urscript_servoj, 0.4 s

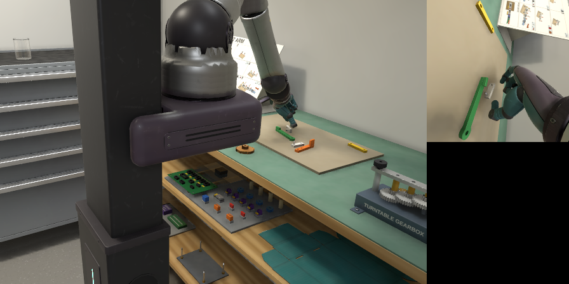R joints -41 69 -15 83 -4 -20 -30, 638 308 882, 53 -27 -81, 45 89 0, 29, tips 16 16 107, 16 78 107, 7 43 74, -10 40 66, -21 39 60. Torso joints 815. Base. Camera -321 -604 1301, 53 77 -36, 83 -56 4
servoj([-0.7169, 1.2043, -0.2595, 1.4402, -0.0643, -0.3435, -0.5207])
rq_move(178)
set_thumb([0.016, 0.016, 0.107])
set_index([0.016, 0.078, 0.107])
set_middle([0.007, 0.043, 0.074])
set_ring([-0.010, 0.040, 0.066])
set_little([-0.021, 0.039, 0.060])
set_torso([0.815])
set_base([0.000, 0.000, 0.0000])

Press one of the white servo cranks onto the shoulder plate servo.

servoj([-0.7092, 1.2586, -0.2543, 1.4071, -0.0663, -0.3656, -0.5217])
rq_move(177)
set_little([-0.022, 0.039, 0.059])
set_base([0.000, 0.000, -0.0001])
